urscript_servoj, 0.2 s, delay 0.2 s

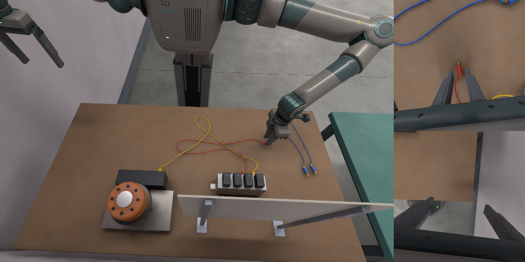R joints 9 105 7 127 111 -93 37, 372 -473 369, 0 0 -100, 0 -100 0, 128. L joints 85 81 -119 128 -113 65 -27, 371 439 41, 0 0 -100, 98 17 0, 29. Torso joints 824. Base. Camera 846 167 817, -52 -8 -85, -16 99 1
servoj([0.1575, 1.8309, 0.1148, 2.2168, 1.9432, -1.6285, 0.6526]) # right
rq_move(0) # right
servoj([1.4905, 1.4094, -2.0809, 2.2357, -1.9737, 1.1291, -0.4741]) # left
rq_move(198) # left
set_torso([0.824])
set_base([0.000, 0.000, 0.0000])

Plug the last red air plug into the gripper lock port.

servoj([0.1590, 1.8313, 0.1150, 2.2165, 1.9446, -1.6298, 0.6525]) # right
servoj([1.4648, 1.3731, -2.1355, 2.1979, -2.0262, 1.0592, -0.4436]) # left
set_base([0.000, 0.000, -0.0003])
